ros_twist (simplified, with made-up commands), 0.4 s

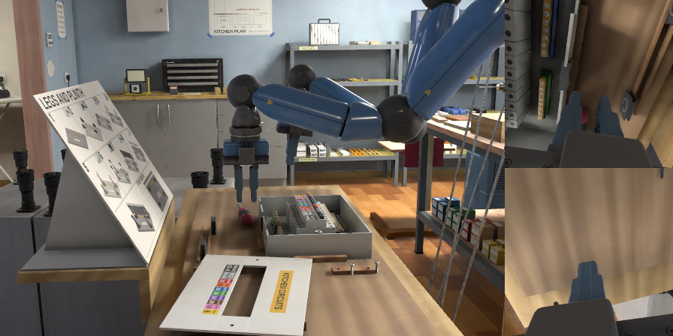R 476 -224 116, 14 0 -99, 99 0 14, 0. L 607 104 104, 0 -1 -100, 100 1 0, 20. Base. Camera 645 1301 414, -4 -98 -20, -100 5 -1

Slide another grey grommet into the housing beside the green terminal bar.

right_twist: {linear: {x: 0.000, y: 0.000, z: 0.000}, angular: {x: 0.00, y: 0.00, z: 0.00}}
right_gripper: {position: 0.000}
left_twist: {linear: {x: 0.152, y: -0.062, z: -0.048}, angular: {x: 0.00, y: 0.00, z: 0.00}}
left_gripper: {position: 0.025}
cmd_vel: {linear: {x: 0.000, y: 0.000}, angular: {z: 0.000}}
